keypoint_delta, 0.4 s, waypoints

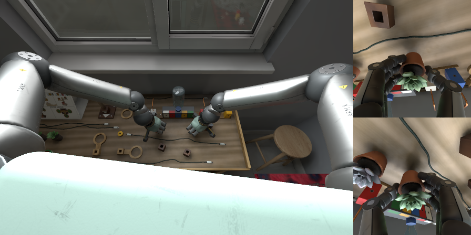R 106 731 333, -17 97 17, -71 0 -70, 47, tips 0 -34 145, 23 21 147, 0 31 147, -23 22 147. L -115 716 331, 10 97 24, -94 1 35, 48, tips 0 35 145, 23 -21 146, 0 -31 146, -23 -24 147. Base. Camera 1555, 0 88 48, 100 0 0

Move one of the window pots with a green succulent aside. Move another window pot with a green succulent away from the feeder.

R557496424491500491510500511t500508498i500495499m500496499r500495499 L409491483515500493488500503t500491498i500504499m500504499r500505499 B500500500
